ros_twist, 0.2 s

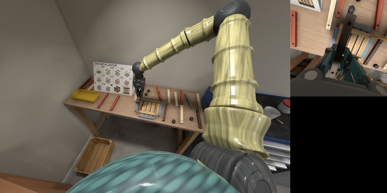R 689 -279 181, 0 0 -100, -65 -76 0, 21. Base. Head -27 46. Camera 122 -38 781, 62 -32 -72, -45 -89 0

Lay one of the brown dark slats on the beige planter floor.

twist: {linear: {x: -0.001, y: -0.002, z: -0.046}, angular: {x: 0.00, y: 0.00, z: 0.00}}
gripper: {position: 0.000}
cmd_vel: {linear: {x: 0.000, y: 0.000}, angular: {z: 0.00}}
head: {pan: 0.00, tilt: 0.00}
